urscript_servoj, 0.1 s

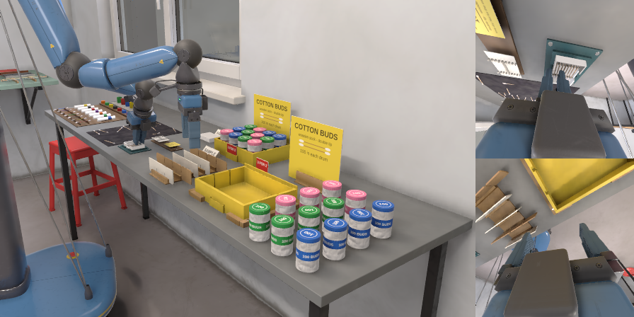R joints 26 16 89 0 -105 -26, 483 -416 162, 0 0 -100, 0 -100 0, 94. L joints -35 9 71 -14 -100 -35, 374 76 27, -14 39 -91, -94 -34 0, 13. Torso joints 736. Base. Camera 275 -1599 511, 26 91 -32, 96 -28 -1
servoj([0.4613, 0.2749, 1.5588, -0.0002, -1.8339, -0.4613]) # right
rq_move(0) # right
servoj([-0.6113, 0.1519, 1.2340, -0.2481, -1.7406, -0.6097]) # left
rq_move(221) # left
set_torso([0.736])
set_base([0.000, 0.000, 0.0000])

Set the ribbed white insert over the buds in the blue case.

servoj([-0.6113, 0.1489, 1.2488, -0.2486, -1.7520, -0.6127]) # left
